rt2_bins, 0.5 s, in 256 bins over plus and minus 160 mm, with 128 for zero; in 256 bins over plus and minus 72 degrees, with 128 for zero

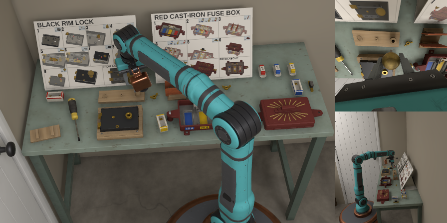R 370 504 137, 1 0 -100, 58 -82 0, 44. Camera -770 -70 1521, 58 22 -78, 31 -95 -4

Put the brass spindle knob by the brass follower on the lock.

0 55 118 137 128 128 129 176
